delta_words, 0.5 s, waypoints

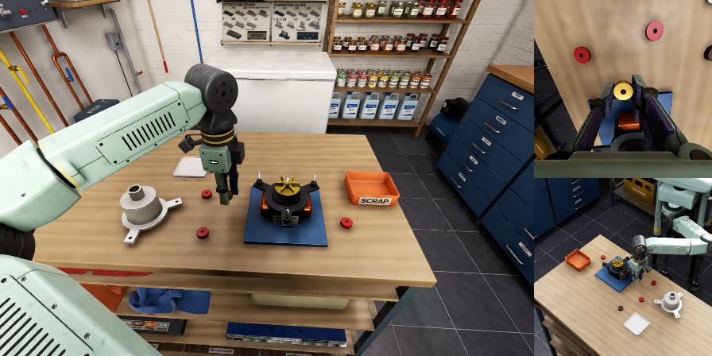R -95 396 411, 0 100 0, 18 0 98, 26. Base. Camera 474, 0 65 76, 100 0 0

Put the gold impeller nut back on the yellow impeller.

R right 95 up 89 away 1 ccw 13 close 9 B500500500
